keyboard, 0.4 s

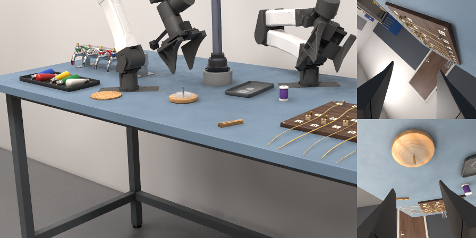R -2 360 1777, 37 87 -34, 68 0 74, 75. L 424 351 1727, -4 30 -95, 91 41 9, 75. Camera 461, -1 28 96, 100 3 0

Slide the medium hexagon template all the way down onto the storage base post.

R> a15 r33 w13
